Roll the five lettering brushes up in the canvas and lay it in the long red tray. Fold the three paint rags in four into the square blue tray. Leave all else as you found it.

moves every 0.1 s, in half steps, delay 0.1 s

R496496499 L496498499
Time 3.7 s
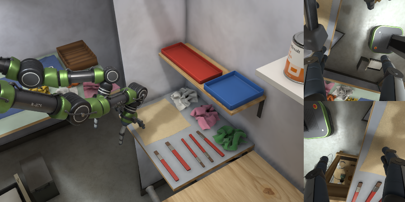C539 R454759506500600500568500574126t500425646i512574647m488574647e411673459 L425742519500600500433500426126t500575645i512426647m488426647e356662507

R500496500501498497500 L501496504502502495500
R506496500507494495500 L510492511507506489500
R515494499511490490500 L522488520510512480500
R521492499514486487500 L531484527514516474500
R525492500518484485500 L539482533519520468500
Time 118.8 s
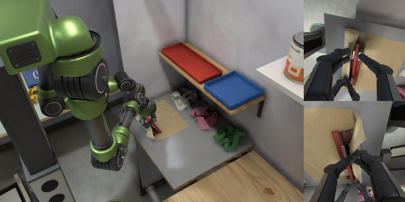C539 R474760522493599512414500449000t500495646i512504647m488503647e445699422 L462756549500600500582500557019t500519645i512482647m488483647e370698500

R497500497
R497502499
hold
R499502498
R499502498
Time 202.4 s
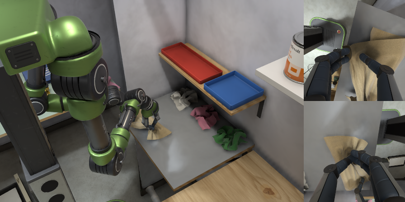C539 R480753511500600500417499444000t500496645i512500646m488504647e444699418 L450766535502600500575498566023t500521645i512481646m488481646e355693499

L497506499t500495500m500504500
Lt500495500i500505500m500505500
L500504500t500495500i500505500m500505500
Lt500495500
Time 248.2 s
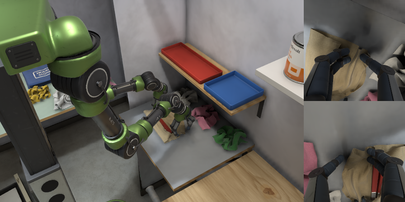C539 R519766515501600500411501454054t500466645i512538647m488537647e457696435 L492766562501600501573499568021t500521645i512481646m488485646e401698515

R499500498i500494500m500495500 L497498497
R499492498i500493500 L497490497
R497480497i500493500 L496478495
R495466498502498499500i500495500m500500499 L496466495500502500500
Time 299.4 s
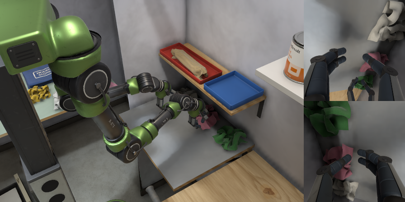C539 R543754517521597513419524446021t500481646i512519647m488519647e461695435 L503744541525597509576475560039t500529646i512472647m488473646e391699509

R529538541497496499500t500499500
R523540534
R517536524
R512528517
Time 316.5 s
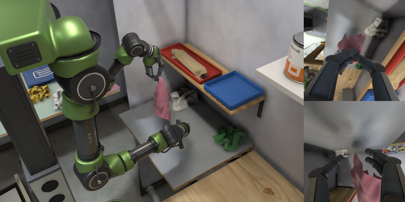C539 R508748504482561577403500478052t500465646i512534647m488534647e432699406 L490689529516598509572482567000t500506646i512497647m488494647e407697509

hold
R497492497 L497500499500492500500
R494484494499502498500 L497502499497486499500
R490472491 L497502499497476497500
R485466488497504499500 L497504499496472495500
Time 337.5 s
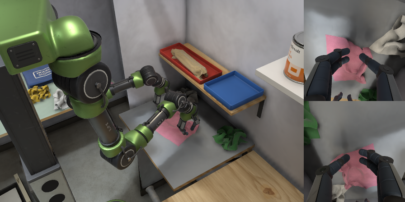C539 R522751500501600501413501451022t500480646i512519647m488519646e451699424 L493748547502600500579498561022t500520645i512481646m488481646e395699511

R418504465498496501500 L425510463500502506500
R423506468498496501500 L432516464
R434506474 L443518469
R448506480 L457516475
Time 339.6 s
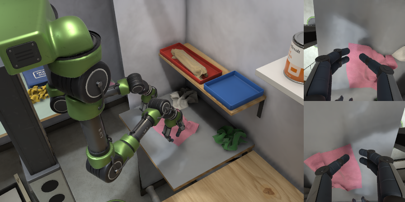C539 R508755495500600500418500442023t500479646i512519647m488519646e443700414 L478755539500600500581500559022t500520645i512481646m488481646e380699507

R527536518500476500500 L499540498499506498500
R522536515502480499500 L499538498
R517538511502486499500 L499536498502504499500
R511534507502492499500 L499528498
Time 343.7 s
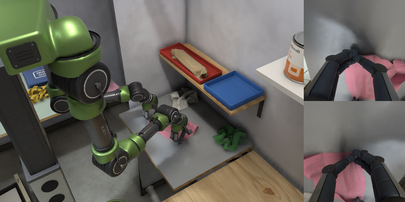C539 R513766498500600500427500432000t500494645i512504647m488505646e447699419 L478766539500600500583499556000t500504642i512500644m488500644e381699507

Rt500520489
R497504497 L497504499
hold
R497506497
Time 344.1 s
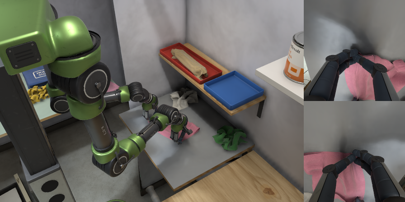C539 R513766498500600501427500432000t500495645i512504647m488504646e447699419 L478766539500600500583499556000t500504642i512500644m488500644e381699507

L497506499
hold
hold
L497504499
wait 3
L497506499
hold
hold
R497500497 L497500499
R497496497 L497496499
R496488495498502501500 L497488499
R496482495 L497480499
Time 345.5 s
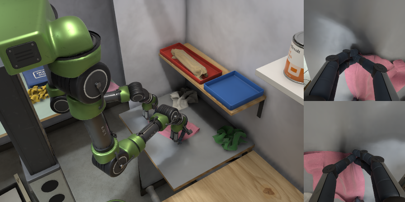C539 R513765498500600500426500432000t500495644i512504647m488504646e447699419 L478766539500600500583500556000t500504642i512500644m488500644e380699507

R494476496500504500500 L497474499
R494474496 L497472499
R494476496500504500500 L497474499
R497478497 L499476498
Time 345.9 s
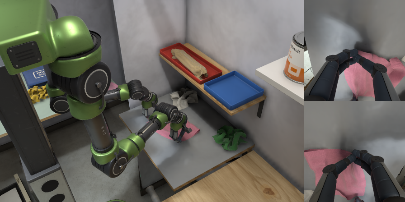C539 R512762497500600500425500434000t500495644i512504647m488504646e446699418 L478762539500600500583500556000t500504642i512500644m488500644e380699507

R497482499 L500480500
R497486499 L500484500
R497490499 Lt500491496i500508497m500507497
Lt500498499i500502499m500502499
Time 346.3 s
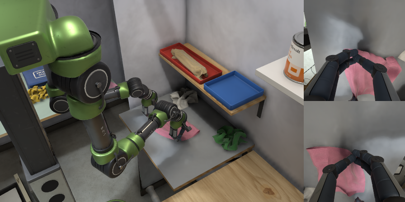C539 R512759497500600500425500434000t500495644i512504647m488504646e446699418 L478759539500600500583500556000t500504643i512500645m488500645e380699507

Lt500503501i500498501m500498501
Lt500503501m500498501
hold
Li500499500
L499500498t500502500i500497500m500497500
L501502496500498500500t500509501i500489501m500489501
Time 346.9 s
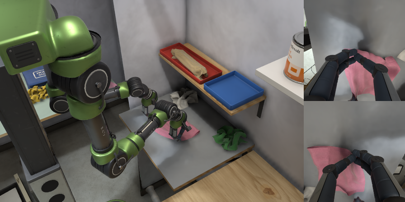C539 R512759497500600500425500434000t500495644i512504647m488504646e446699418 L478759539500600500583500556000t500508644i512497646m488496646e380699507

L501504491500496500500t500516501i500481501m500481501
L502506489500494500500t500516501i500480501m500481501
L502508489500494500500t500510501i500487500
L504510488498494501500
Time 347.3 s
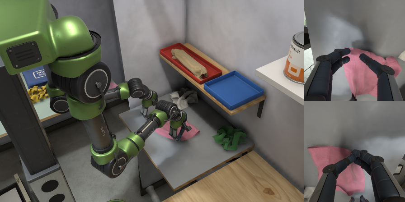C539 R512759497500600500425500434000t500495644i512504647m488504646e446699418 L479760537500600500582500558029t500524645i512478647m488478647e380699507

L502512489498494501500i500498500
L501516491
L498516494
L499516498
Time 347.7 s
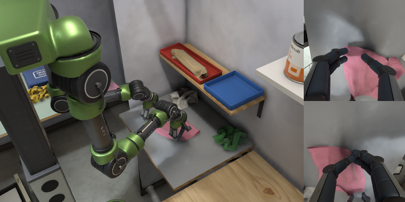C539 R512759497500600500425500434000t500495644i512504647m488504646e446699418 L479762536500600499580501560032t500525646i512476646m488476647e381699507

L497514499
L497510499
L497506499
hold
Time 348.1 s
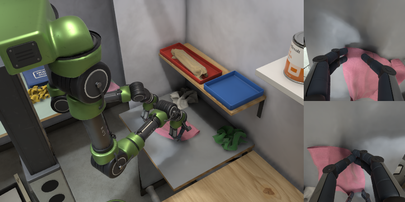C539 R512759497500600500425500434000t500495644i512504647m488504646e446699418 L479764536500600499580501560032t500525646i512476646m488476647e381699507

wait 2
L500500500
L498502501
L498504501
L497506499
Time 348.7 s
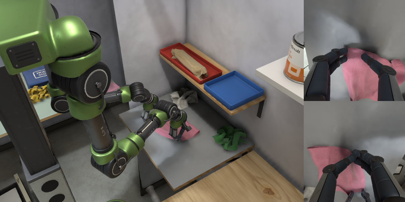C539 R512759497500600500425500434000t500495644i512504647m488504646e446699418 L479765536500600499580501560032t500525646i512476646m488476647e381699507

L499506498
L499506498
hold
L497504499
hold
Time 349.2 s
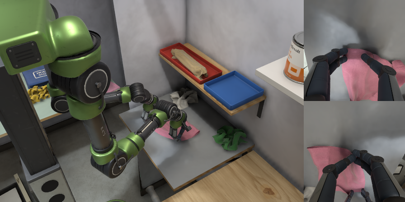C539 R512759497500600500425500434000t500495644i512504647m488504646e446699418 L479766536500600500580500560032t500525645i512476646m488476647e382699507

hold
Lt500495500i500505500m500505500
hold
Lt500495500m500505500
Lt500495500i500505500m500505500
Lt500495500i500505500m500505500
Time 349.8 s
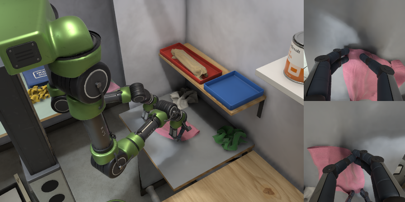C539 R512759497500600500425500434000t500495644i512504647m488504646e446699418 L480766536500600500580500560021t500520645i512481646m488481646e382699507

Lt500495500m500505500
Lt500495500i500504500m500505500
Lt500496500i500504500m500505500
Lt500496500i500504500m500505500
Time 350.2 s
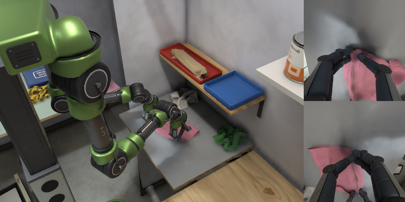C539 R512759497500600500425500434000t500495644i512504647m488504646e446699418 L480766536500600500580500560011t500514645i512486646m488486646e382699507

Lt500496500i500504500m500505500
Lt500496500i500504500m500504500
Lt500496500i500504500m500504500
L497504499t500496500i500504500m500505500
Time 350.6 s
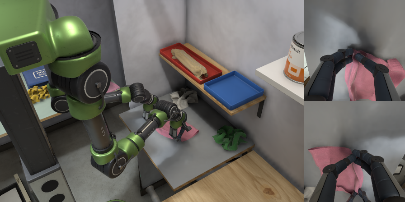C539 R512759497500600500425500434000t500495644i512504647m488504646e446699418 L480766536500600500580500560002t500510645i512490646m488491646e382699507

Lt500496500i500504500
L497504499500500500500t500501500i500505500m500505500
Li500505500m500501500
Li500506500
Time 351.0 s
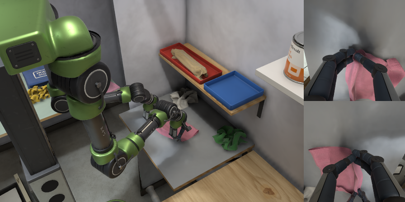C539 R512759497500600500425500434000t500495644i512504647m488504646e446699418 L480765536500600499580500560000t500510646i512494647m488493647e382699507

L497504499t500498499i500501499m500502499
Lt500490496i500506497m500508497
Lt500483492i500511494m500514494
Lt500478489i500516492m500517492
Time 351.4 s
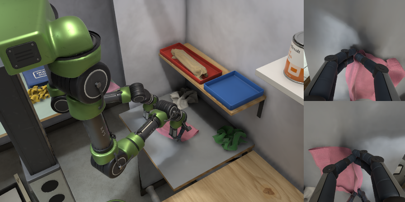C539 R512759497500600500425500434000t500495644i512504647m488504646e446699418 L480766536500600500580500560000t500510645i512496646m488494647e382699507

Li500515492
Lt500480489
L496504499
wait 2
L497504499
hold
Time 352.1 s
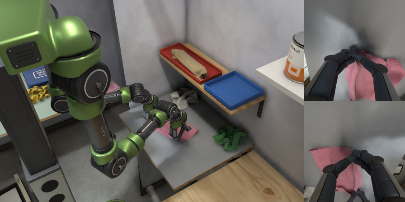C539 R512759497500600500425500434000t500495644i512504647m488504646e446699418 L480766536500600500580500560000t500508645i512496646m488496646e381699507

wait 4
R494488496500504500500 L496490499
R488474489500508500500 L493474498
R480458484500512500500 L491452499
R474446481500514500500 L489436500
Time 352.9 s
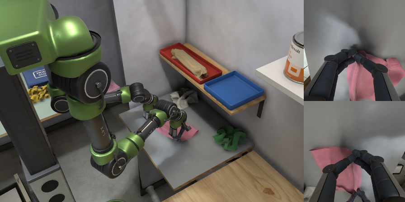C539 R511757497500600500423500436000t500495644i512504647m488504646e445700416 L479764536500600500580500560000t500508644i512496646m488496646e381699507

R472438480499516498500 L489426498502500499500
R473434482499514498500 L489424498
R478432485501512497500 L489424498
R480434486501510497500 L489424498502498499500
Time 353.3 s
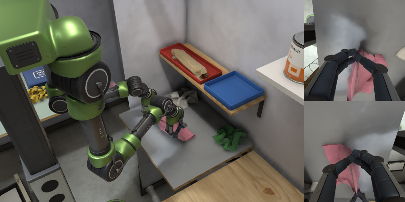C539 R507747494501600500418500442000t500495644i512504647m488504646e442700413 L478752536501600500580499560000t500508644i512496646m488496646e379699507

R483432487502510499500 L488424496
R483430489501508497500 L487424494501498497500
R483430489501508497500 L487424492
R484430491501506497500 L487424492501498497500
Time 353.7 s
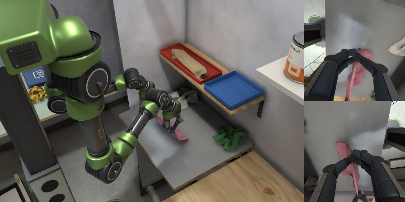C539 R505736492502600501415502447000t500495644i512504647m488504646e442700412 L476740536502600501579498561000t500508644i512496646m488496646e378699506

R484430491501508497500 L487424494501498497500
R484430491501508497500 L487424494503498497500
R484430491501508497500 L487424494
R484430491501506497500 L487424494503500497500
